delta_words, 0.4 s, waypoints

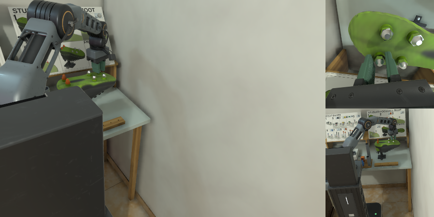R -245 474 960, 1 100 0, -48 0 -88, 24. Base. Camera 689, 8 57 82, 99 -14 0

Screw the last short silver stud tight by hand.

R right 0 ccw 53 B500500500
